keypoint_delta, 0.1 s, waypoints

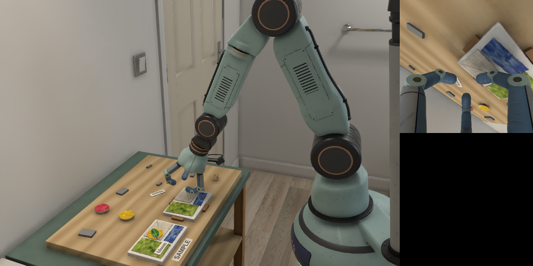R -74 615 1054, -38 90 21, -21 14 -97, 40, tips 0 -28 133, 24 14 133, -25 14 133. Base. Camera 683, -1 39 92, 100 3 0

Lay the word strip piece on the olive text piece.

R430498525554522485536514480t500500500i501500500m500500500 B500500500
